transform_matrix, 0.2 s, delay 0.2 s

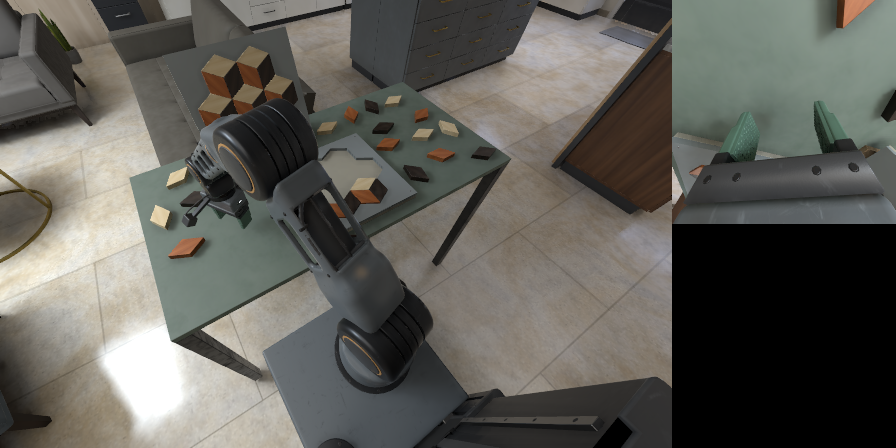R 539 119 912, 0 0 -100, 85 53 0, 68. Base. Camera 1 128 1530, 48 -31 -82, -54 -84 0
matrix: -0.534 0.845 -0.002 0.539 0.845 0.534 -0.001 0.119 0.001 -0.002 -1.000 0.912; gripper: 0.068
base: 0.000 0.000 0.000

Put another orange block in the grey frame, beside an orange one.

matrix: -0.551 0.834 0.002 0.556 0.834 0.551 0.004 0.223 0.002 0.004 -1.000 0.904
